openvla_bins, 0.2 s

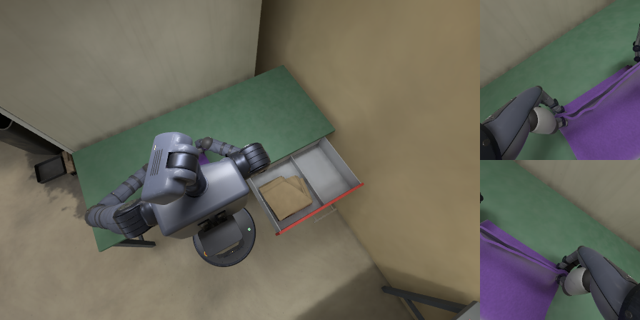R -252 -49 1412, -5 57 82, -52 -72 47, 0, tips 13 48 121, 22 58 126, 3 58 126, -13 50 122, -28 52 109. L -456 48 1365, 23 43 87, 40 77 -49, 0, tips 15 -37 126, 22 -53 126, 9 -52 126, -13 -47 122, -27 -49 109. Base. Camera 2183, 1 -38 -92

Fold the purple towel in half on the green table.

130 129 123 130 127 129 0 128 128 128 128 128 128 128 128 128 128 128 128 128 128 128 130 129 122 130 127 128 0 128 128 128 128 128 128 128 128 128 128 128 128 128 128 128 128 128 128
